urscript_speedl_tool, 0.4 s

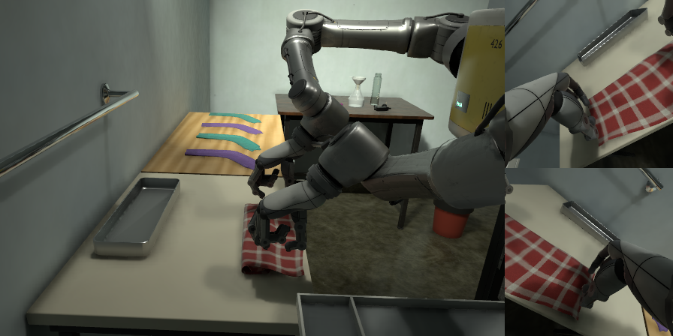R 55 391 840, -5 100 0, -100 -5 2, 14, tips 16 29 122, 18 72 124, 7 47 80, -11 43 71. L 57 391 618, -4 100 0, 100 4 -2, 14, tips 16 -29 122, 18 -72 124, 7 -47 80, -11 -43 71. Base. Camera 438, 1 35 94, 100 -3 0

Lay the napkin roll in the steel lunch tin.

speedl(in_tool([-0.014, 0.058, -0.029, 0.07, -0.01, -0.03]), a=5) # right
rq_move(220) # right
set_thumb([0.000, 0.000, 0.000]) # right
set_index([0.000, 0.000, 0.000]) # right
set_middle([0.000, 0.000, 0.000]) # right
set_ring([0.000, 0.000, 0.000]) # right
speedl(in_tool([0.010, -0.067, -0.026, -0.06, -0.01, -0.03]), a=5) # left
rq_move(220) # left
set_thumb([0.000, 0.000, 0.000]) # left
set_index([0.000, 0.000, 0.000]) # left
set_middle([0.000, 0.000, 0.000]) # left
set_ring([0.000, 0.000, 0.000]) # left
set_base([0.000, 0.000, 0.000])
